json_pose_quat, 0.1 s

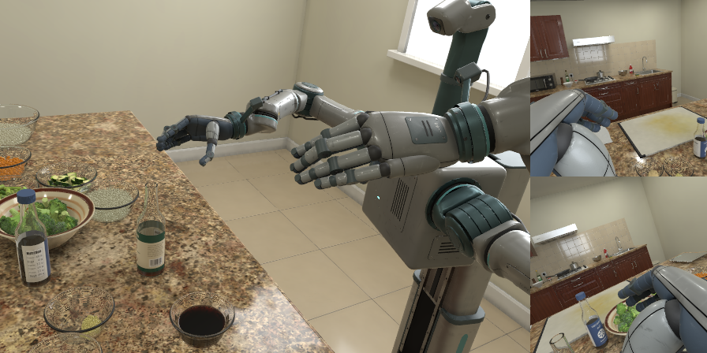R 588 -113 228, 55 73 -42, 84 -49 24, 87, tips 15 -3 122, 21 99 121, 4 99 123, -12 100 120, -28 97 101. L 463 364 420, 42 -51 -75, -91 -23 -35, 93, tips 15 10 122, 21 -103 119, 4 -105 123, -13 -106 119, -28 -102 98. Camera 700 847 658, -27 -85 -44, -96 25 11
{"right": {"position": [0.588, -0.113, 0.228], "rotation": [0.173, -0.695, -0.475, -0.511], "gripper": 0.087, "thumb": [0.015, -0.003, 0.122], "index": [0.021, 0.099, 0.121], "middle": [0.004, 0.099, 0.123], "ring": [-0.012, 0.100, 0.120], "little": [-0.028, 0.097, 0.101]}, "left": {"position": [0.463, 0.364, 0.420], "rotation": [0.057, 0.702, -0.618, 0.349], "gripper": 0.093, "thumb": [0.015, 0.010, 0.122], "index": [0.021, -0.103, 0.119], "middle": [0.004, -0.105, 0.123], "ring": [-0.013, -0.106, 0.119], "little": [-0.028, -0.102, 0.098]}}

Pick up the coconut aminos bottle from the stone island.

{"right": {"position": [0.594, -0.095, 0.179], "rotation": [0.212, -0.672, -0.451, -0.548], "gripper": 0.088, "ring": [-0.013, 0.100, 0.119]}}
